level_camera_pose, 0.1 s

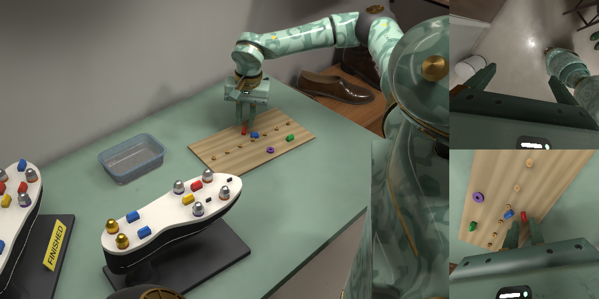R 71 742 973, 0 100 0, -98 0 18, 22. L 43 487 -127, 0 100 0, 23 0 97, 110. Base. Camera 787, 1 66 75, 100 -2 0
R518685493500600500402500518022 L511622218500600500523500597110 B500500500

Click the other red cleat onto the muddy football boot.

R517687493
